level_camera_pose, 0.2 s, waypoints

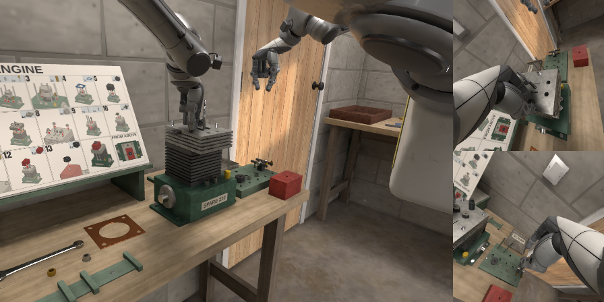R 117 70 929, 0 100 0, -73 0 69, 11, tips 15 31 134, 17 70 135, 7 47 80, -11 44 71. L -76 166 751, 0 100 0, -10 0 -100, 2, tips 16 -36 134, 17 -63 135, 7 -47 79, -11 -43 71. Base. Camera 422, 2 29 96, 100 -6 0
R529518482500600500427500569011t500500500i500500500m500500500r500500500 L481542438500600500490500400002t500500500i500500500m500500500r500500500 B500500500

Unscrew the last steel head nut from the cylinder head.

R529517482500600500427500569011 L481542438500600500523500403000t501489497i501510497m500500496r500500498
